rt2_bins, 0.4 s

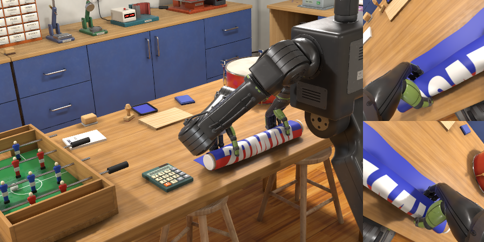R 366 -116 39, -39 0 -92, 92 2 -39, 56, tips 16 9 124, 21 80 125, 3 79 125, -13 80 122, -28 78 109. L 373 136 40, -38 1 -92, -92 -1 38, 55, tips 15 -7 124, 21 -77 125, 4 -78 125, -13 -78 122, -28 -76 109. Base. Camera -843 1207 851, 75 -54 -39, -60 -79 -6

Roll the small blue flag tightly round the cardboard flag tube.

0 129 128 122 128 147 127 145 128 128 128 128 128 128 128 128 128 128 128 128 128 128 128 129 127 122 127 148 128 147 128 128 128 128 128 128 128 128 128 128 128 128 128 129 128 128 128 128
